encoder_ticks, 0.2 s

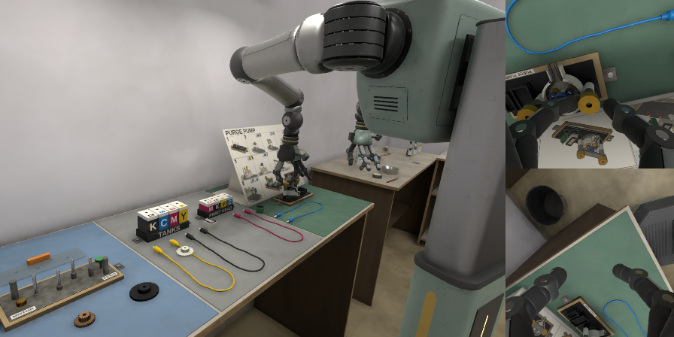R joints 106 56 -125 114 -66 -1 -24, 463 -313 147, 1 0 -100, -98 18 -1, 50, tips 0 -35 145, 23 103 129, 0 33 147, -23 101 131. L joints 84 9 -106 83 -72 -4 76, 515 5 87, 1 -1 -100, -2 100 -1, 28, tips 0 24 145, 23 -100 132, 0 -22 146, -23 -101 131. Torso joints 834. Base. Camera -362 702 427, 82 -51 -26, -51 -86 7
3259,2680,623,3346,1296,2039,1775,50,0,-35,145,23,103,129,0,33,147,-23,101,131,3007,2154,846,2997,1227,1998,2907,28,0,24,145,23,-100,132,0,-22,146,-23,-101,131,834,0,0,2048

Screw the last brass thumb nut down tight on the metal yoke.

3259,2680,623,3346,1296,2038,1775,50,0,-35,145,23,103,129,0,33,147,-23,103,129,3002,2155,853,2991,1222,1998,3204,28,0,23,145,23,-103,129,0,-22,146,-23,-103,128,835,0,0,2048
